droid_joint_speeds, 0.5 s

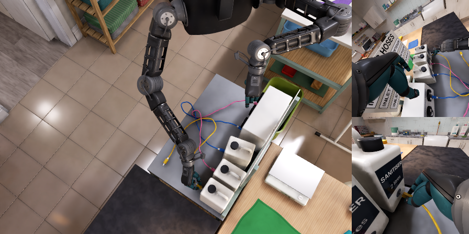R joints 34 29 -43 63 10 -38 94, 707 -290 56, 38 39 -84, 71 -71 0, 4, tips 17 33 125, 16 59 126, 7 45 63, -10 43 56. L joints 103 33 -92 121 66 -76 73, 463 -2 407, 2 -1 -100, -94 34 -2, 41, tips 15 -8 124, 15 -85 125, 7 -43 74, -10 -40 66. Torso joints 525. Base. Camera 984 -396 1638, -39 6 -92, 26 96 -5

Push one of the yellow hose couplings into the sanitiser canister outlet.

[0.03, -0.04, 0.00, -0.05, -0.01, 0.01, -0.01, 1.00, -0.002, -0.002, 0.000, 0.002, -0.003, -0.002, 0.000, 0.000, 0.000, 0.000, 0.000, 0.000, 0.00, 0.00, 0.00, 0.00, 0.00, 0.00, 0.00, 0.57, 0.000, 0.000, 0.000, 0.000, 0.000, 0.000, 0.000, 0.000, 0.000, 0.000, 0.000, 0.000, 0.000, 0.000, 0.000, 0.000]
